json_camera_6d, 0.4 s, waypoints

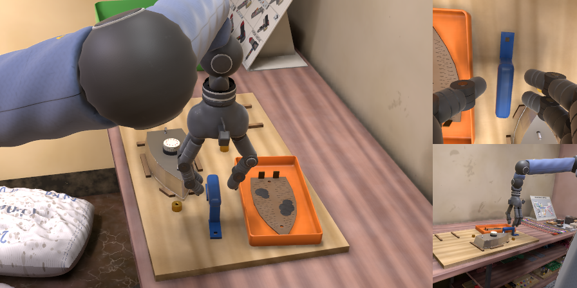R -1 70 1237, -3 84 54, -100 1 -8, 45, tips 0 -34 177, 15 33 178, -15 33 178. Base. Camera 830, 3 -84 -53
{"arm": {"position": [-0.001, 0.070, 1.237], "rotation": [0.076, 0.540, -0.838, -0.997, 0.013, -0.082], "gripper": 0.045, "thumb": [0.000, -0.034, 0.177], "index": [0.015, 0.033, 0.178], "middle": [-0.015, 0.033, 0.178]}, "base": [0.000, 0.000, 0.000]}

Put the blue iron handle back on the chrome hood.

{"arm": {"position": [-0.003, 0.099, 1.257], "rotation": [0.064, 0.542, -0.838, -0.998, 0.009, -0.070], "gripper": 0.044, "thumb": [0.000, -0.034, 0.177], "index": [0.015, 0.033, 0.178], "middle": [-0.015, 0.033, 0.178]}, "base": [0.000, 0.000, 0.001]}
